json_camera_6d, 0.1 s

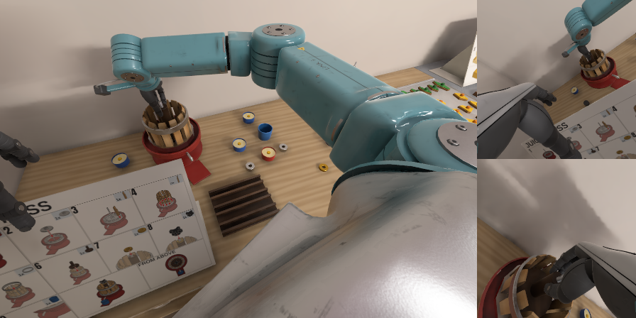R -241 -155 590, 3 60 80, -22 -78 59, 20, tips 16 29 124, 21 62 125, 4 66 125. L -289 36 258, -1 63 78, 55 65 -52, 96, tips 15 12 123, 21 -106 124, 4 -106 125. Base. Head -43 52. Camera 1409, 0 -62 -78
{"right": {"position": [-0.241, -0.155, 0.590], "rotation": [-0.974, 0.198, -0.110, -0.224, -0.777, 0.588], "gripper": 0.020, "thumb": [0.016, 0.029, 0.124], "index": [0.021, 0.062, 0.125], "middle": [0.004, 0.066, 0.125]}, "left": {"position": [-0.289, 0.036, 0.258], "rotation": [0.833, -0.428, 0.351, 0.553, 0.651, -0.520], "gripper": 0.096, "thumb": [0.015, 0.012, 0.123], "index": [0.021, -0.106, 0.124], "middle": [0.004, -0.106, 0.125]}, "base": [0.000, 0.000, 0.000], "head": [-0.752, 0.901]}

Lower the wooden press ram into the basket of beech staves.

{"right": {"position": [-0.241, -0.155, 0.589], "rotation": [-0.974, 0.198, -0.110, -0.224, -0.778, 0.587], "gripper": 0.006, "thumb": [0.015, 0.035, 0.122], "index": [0.021, 0.058, 0.124], "middle": [0.004, 0.062, 0.124]}, "left": {"position": [-0.289, 0.036, 0.258], "rotation": [0.832, -0.429, 0.352, 0.555, 0.650, -0.520], "gripper": 0.096, "thumb": [0.015, 0.012, 0.123], "index": [0.021, -0.106, 0.124], "middle": [0.004, -0.106, 0.125]}, "base": [0.000, 0.000, 0.000], "head": [-0.750, 0.900]}
